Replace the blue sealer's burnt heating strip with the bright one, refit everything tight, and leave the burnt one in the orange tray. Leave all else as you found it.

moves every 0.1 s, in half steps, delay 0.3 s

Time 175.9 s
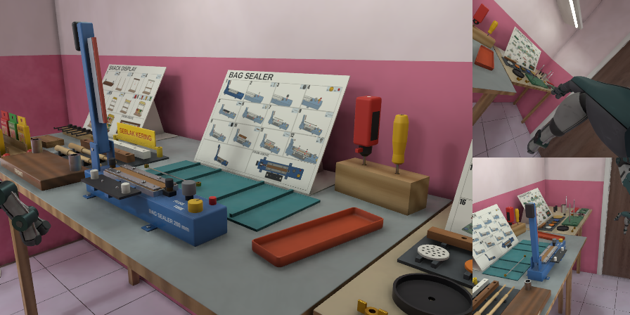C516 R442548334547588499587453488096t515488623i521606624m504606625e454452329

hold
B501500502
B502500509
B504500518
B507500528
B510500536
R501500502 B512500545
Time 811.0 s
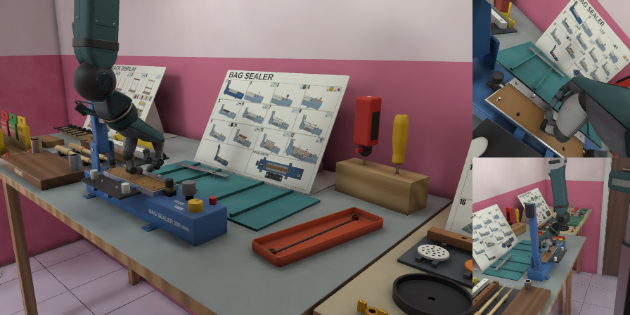C516 R449571462496600499571504570004t518532607i518559608m506545565e436429442

Rt500494501i500506499
Rt500496500i499507500m500499504
Rm500500506
Ri499502500m500500506
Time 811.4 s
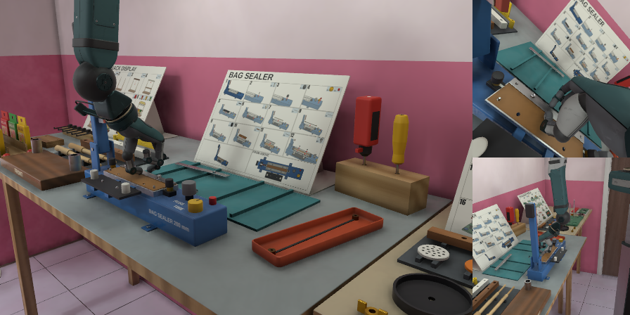C516 R449571462496600499571504570007t518530607i518561608m506545565e436429442

Rm500500505
Rm500499504
hold
hold
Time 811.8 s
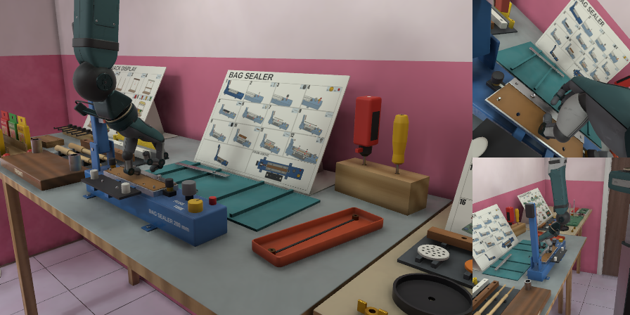C516 R449571462496600499571504570013t518527607i517566608m506544570e436429442

R496488502502498499500
R493478503
R493480503502498499500
hold
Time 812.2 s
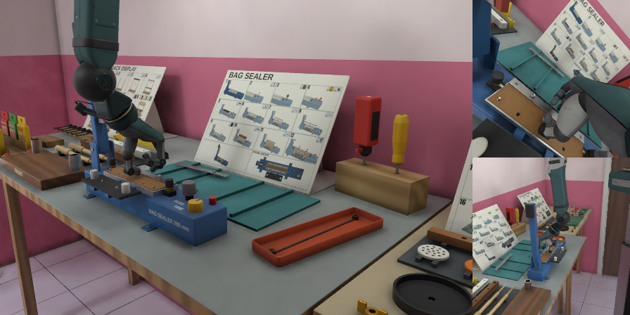C516 R449570462496600499571504571012t518527607i517566608m506543574e436429442

hold
hold
R515494513
R532488529501500497500
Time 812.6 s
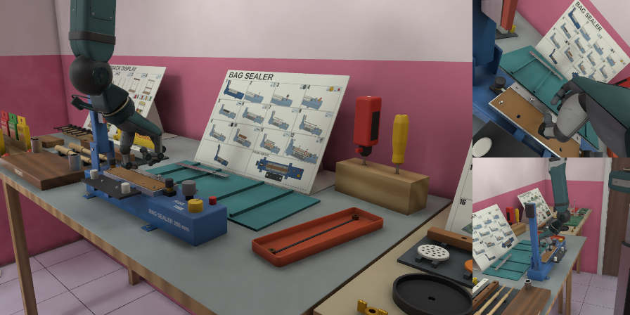C516 R448568463496600500570503571012t518527607i517566608m506543574e435426443

R552490550501498497500
R563500563501498497500
R569506571501498497500
R565508578501496497500
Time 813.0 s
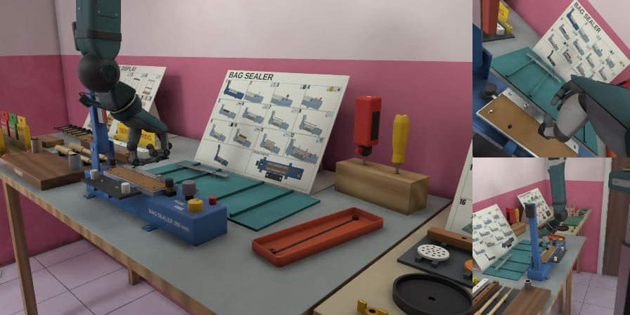C516 R452566467497600500570502571012t518527607i517566608m506543574e435425443

R555510585
R542512593500496500500
R531516598501496502500
R523518600502496504500
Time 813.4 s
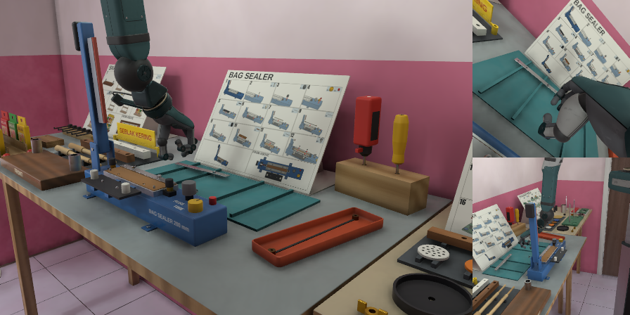C516 R466568482499600500569501573012t518527607i517566608m506543574e435428443

R516524594502496504500
R514530586501494502500
R506536565
R502534541
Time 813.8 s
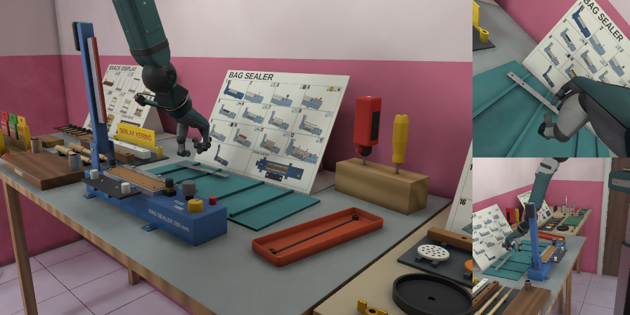C516 R472571502496600500566502575012t518527607i517566608m506543574e432439446

R498522519502498499500
hold
R498502501
hold
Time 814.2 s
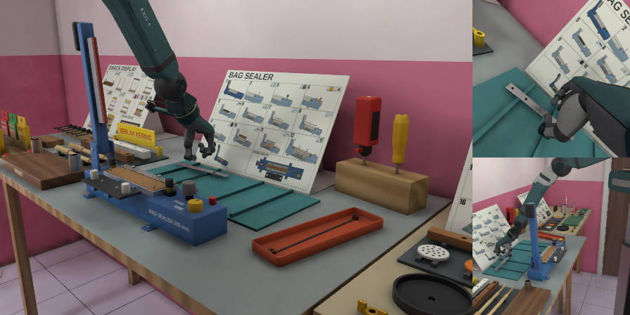C516 R474578514495600500564503576012t518527607i517566608m506543574e428454446

R500504500
R501514502
R502528504501502502500
R501532502
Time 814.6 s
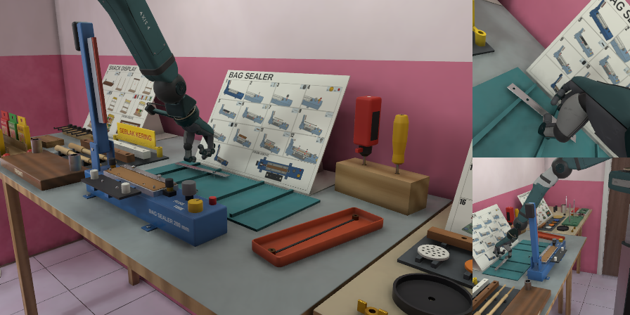C516 R473579514496600500564503577012t518527607i517566608m506543574e427456446

R500528500
R500516500
hold
hold
